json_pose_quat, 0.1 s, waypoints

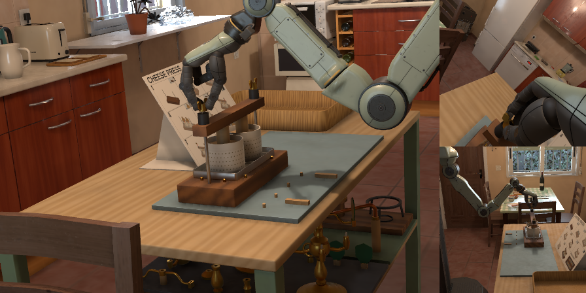R 712 17 253, 11 -1 -99, 99 13 11, 7, tips 20 42 148, 30 69 151, 8 68 148, -13 52 68. Base. Camera 87 1520 574, 36 -90 -25, -93 -35 -8
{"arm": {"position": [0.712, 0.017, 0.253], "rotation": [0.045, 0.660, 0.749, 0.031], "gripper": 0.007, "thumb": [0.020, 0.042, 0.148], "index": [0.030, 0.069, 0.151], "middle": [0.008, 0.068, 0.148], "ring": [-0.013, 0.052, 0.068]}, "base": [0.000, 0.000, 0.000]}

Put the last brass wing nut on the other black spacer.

{"arm": {"position": [0.712, 0.017, 0.251], "rotation": [0.048, 0.722, 0.690, 0.028], "gripper": 0.000, "thumb": [0.024, 0.055, 0.144], "index": [0.028, 0.057, 0.146], "middle": [0.008, 0.067, 0.147]}}
